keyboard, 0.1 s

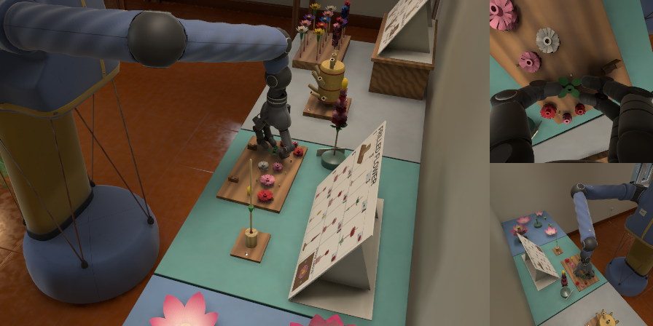R 99 951 1271, 0 100 0, -57 0 82, 28, tips 0 -27 159, 15 24 160, -15 23 159. Camera 981, 0 62 79, 100 -1 0

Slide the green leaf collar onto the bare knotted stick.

> a1 r15 s11 x15
